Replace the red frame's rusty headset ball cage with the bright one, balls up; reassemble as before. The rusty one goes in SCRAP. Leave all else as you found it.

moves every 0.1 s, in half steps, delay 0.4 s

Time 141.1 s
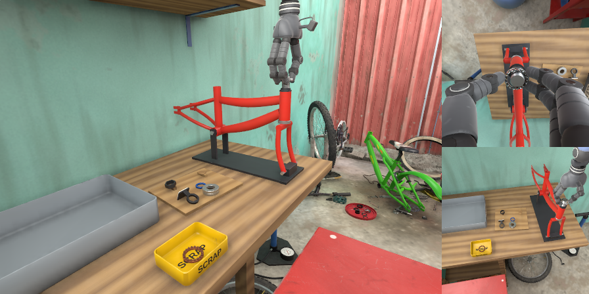C518 R554510458500600500428500431036t500470676i515528678m485529678e635393523

R501506497
R501506497
R500508496e496504500
R503508497
R503506497
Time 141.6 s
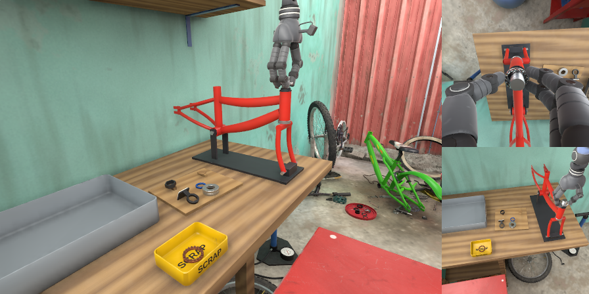C518 R554512458500600500428500431036t500470676i515528678m485529678e634395524

R503504497
R501502497
R501504497
R501504497t500508498i500494498
R501502497t500507498
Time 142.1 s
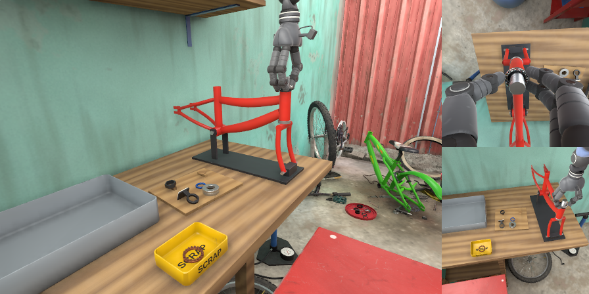C518 R554515458500600500428500431036t500470676i515528678m485529678e633396524

R501502497
R503502497i500495499
R502502499
R501498497t500509498i500494499
hold
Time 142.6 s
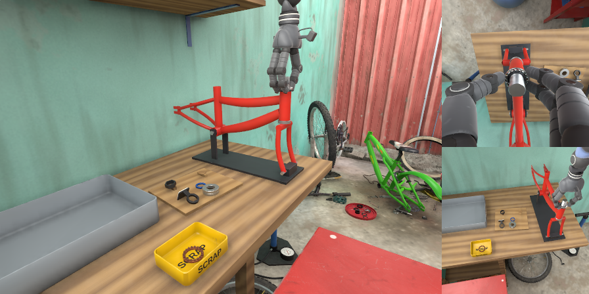C518 R554516458500600500428500431036t500470676i515528677m485529678e633397524

R501498497
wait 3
Rt500505499i500497499m500496499
Rt500501500i500499500m500499500
Rt500499500i500501500m500501500
Rt500497500i500503500m500503500
Rt500496500i500504500m500504500
Rt500493500i500508500m500507500
Rt500494500i500507500
hold
Rt500498500
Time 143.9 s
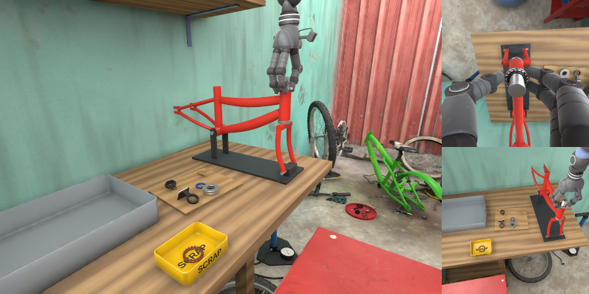C518 R554516458500600500428500431041t500468677i515530678m485532678e633397524

hold
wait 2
R501470497t500498500i500502500m500502500
R500442496
R491422484502494499500
R477420473502482499500e495436459
